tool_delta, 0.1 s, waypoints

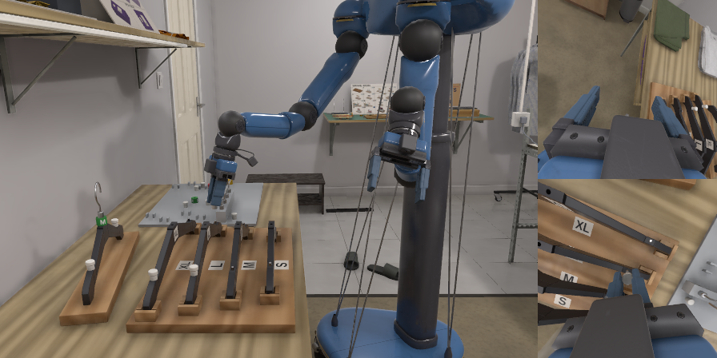R -165 382 1223, -25 96 -14, -50 -1 87, 19. L 262 270 905, -24 77 -59, -96 -27 5, 94. Base. Camera 528, -1 25 97, 100 2 0

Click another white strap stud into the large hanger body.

R496498517501501500481 L500500499 B500500500
